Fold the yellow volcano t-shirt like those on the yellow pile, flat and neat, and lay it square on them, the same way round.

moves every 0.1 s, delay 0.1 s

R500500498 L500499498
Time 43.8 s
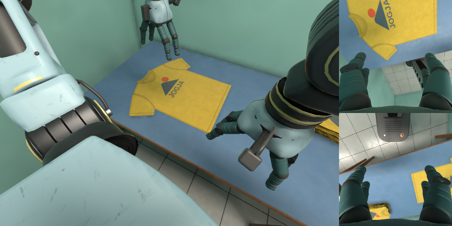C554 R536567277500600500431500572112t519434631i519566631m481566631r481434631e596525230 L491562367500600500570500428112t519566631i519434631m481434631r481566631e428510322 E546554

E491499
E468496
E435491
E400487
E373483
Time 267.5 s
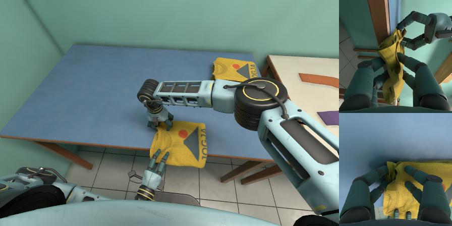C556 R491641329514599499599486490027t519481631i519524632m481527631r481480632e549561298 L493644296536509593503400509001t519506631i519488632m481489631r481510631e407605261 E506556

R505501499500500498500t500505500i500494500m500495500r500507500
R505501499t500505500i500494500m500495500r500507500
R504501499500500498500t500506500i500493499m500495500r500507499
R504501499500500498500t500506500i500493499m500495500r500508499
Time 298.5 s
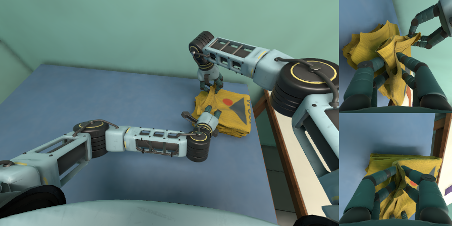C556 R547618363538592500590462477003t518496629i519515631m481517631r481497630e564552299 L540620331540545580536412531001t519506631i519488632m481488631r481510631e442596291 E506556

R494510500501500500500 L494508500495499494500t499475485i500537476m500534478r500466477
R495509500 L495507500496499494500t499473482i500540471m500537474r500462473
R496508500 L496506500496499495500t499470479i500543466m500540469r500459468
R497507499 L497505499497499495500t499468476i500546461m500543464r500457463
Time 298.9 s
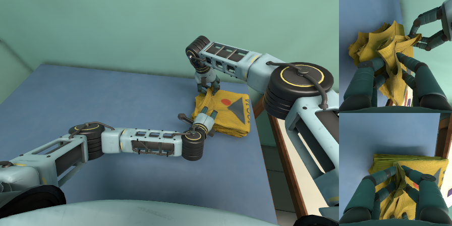C556 R545622364538592500590463477003t518496629i519515631m481517631r481497630e562554299 L539623331542546578530412536001t519505631i519488632m481489631r481510631e439597290 E506556

R497506499 L497505500497499495500
R498505499501500499500 L498504499497499496500m500543465
R498504499 L498503499498499497500i500546462
L499503499
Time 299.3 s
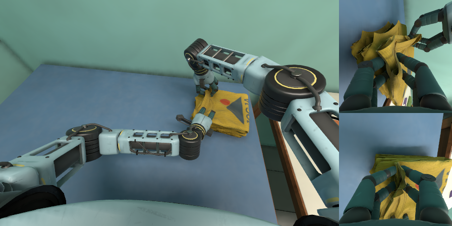C556 R544624364539592501590462477003t518496629i519515631m481517631r481497630e560555299 L538624332544547577525412540001t519505631i519488632m481489631r481510631e438598290 E506556

L499502499499500499500
hold
hold
R500500499
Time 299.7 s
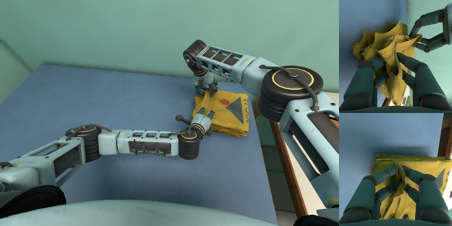C556 R544624364539592501590462477003t518496629i519515631m481517631r481497630e560555299 L538625332544547576524412541001t519505631i519488632m481489631r481510631e437598289 E506556

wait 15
R500500499500500502500
R501500499501500505500
R501500499501500508500
R502500499501500510500
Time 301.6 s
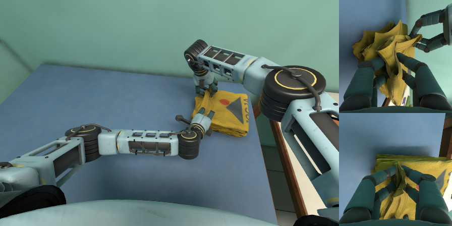C556 R544624364535593502591466477003t518496629i519515631m481517631r481497630e563555299 L538625332544547576524412541001t519505631i519488632m481489631r481510631e437598289 E506556

R502499499501501511500
R503500499501501513500
R503500498501501514500
R503500498501500514500
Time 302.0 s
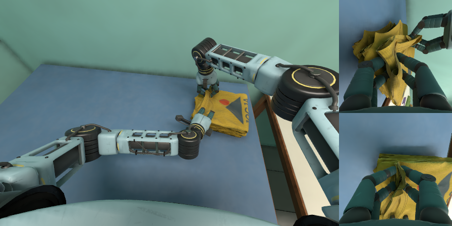C556 R545624364525597502594477476003t518496630i519515631m481516631r481496630e568554299 L538625332544547576524412541001t519505631i519488632m481489631r481510631e437598289 E506556

R503500498500500513500
R502501499500500512500
R502501499500501510500m500457468
R501501499501501509500
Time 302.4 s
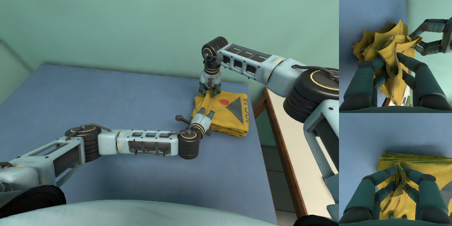C556 R545624364509600502597491476003t518496630i519515631m481516630r481496630e577555297 L538625332544547576524412541001t519505631i519488632m481489631r481510631e437598289 E506556

hold
hold
hold
hold
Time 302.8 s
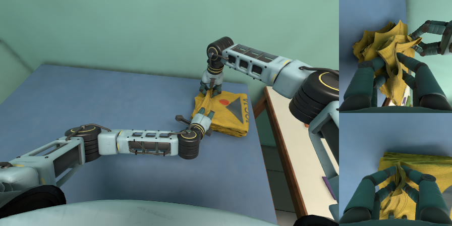C556 R545624364505600503597496475003t518496630i519515631m481516630r481496630e579555296 L538625332544547576524412541001t519505631i519488632m481489631r481510631e437598289 E506556

R497501500t501528480i500455465m500457469r500540464
R496501500t501519488i500464477m500466480r500529477
R494501500t501498498i500487494m500488495r500504495
R494501500t501482501i500507499m500506500r500483500
R493501501t500480501i500510500m500509501r500481500
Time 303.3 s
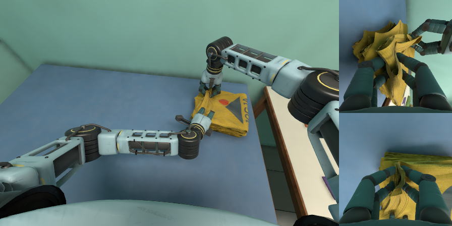C556 R544624364505600503597496475006t518492630i519514631m481516630r481492631e578555297 L538625332544547576524412541001t519505631i519488632m481489631r481510631e437598289 E506556

R493501501t500482501i500513500m500511501r500481500
R494501500t500492500m500509501r500488500
R496500500t500499500i500503500m500507501r500497500
Ri500497500m500499500r500503500
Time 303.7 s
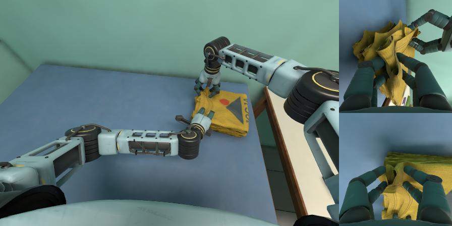C556 R542625365505600503597496475036t519473631i519525631m481525631r481473631e576555297 L538625332544547576524412541001t519505631i519488632m481489631r481510631e437598289 E506556

R499500499t500512497i500481495m500481495r500519495
R499500499t500521492i500467486m500466485r500533486
Rt500524490i500465482m500463481r500535482
Rt500513496i500480491m500478490r500520491
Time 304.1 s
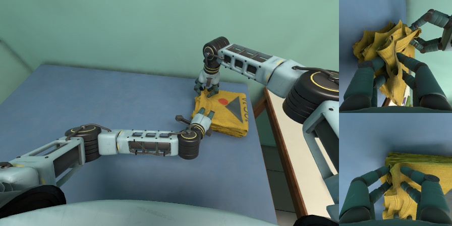C556 R542625365505600503597496475005t519487627i519508626m481511627r481490626e576555297 L538625332544547576524412541001t519505631i519488632m481489631r481510631e437598289 E506556

Rt500505500i500492498m500488496r500510497
Rt500502501i500497500m500493499r500505500
Rt500501501i500499501m500495500r500503501
Rm500496499r500503500
Rt500501501i500499501m500496500r500503500
Rt500500501i500500501m500498500r500502500
Ri500501500m500499500r500501500
Ri500501500m500499500r500501500
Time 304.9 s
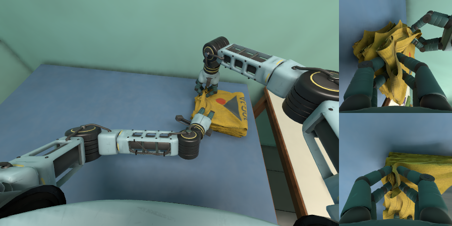C556 R542625365505600503597496475010t519485630i519511630m481512630r481486630e576555297 L538625332544547576524412541001t519505631i519488632m481489631r481510631e437598289 E506556

Ri500501501r500501500
Rt500500501i500501501m500500501r500500501
Ri500501501
hold
Rm500499500
Rt500501499
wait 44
R501500499
R502500498
R503500498
R504500498
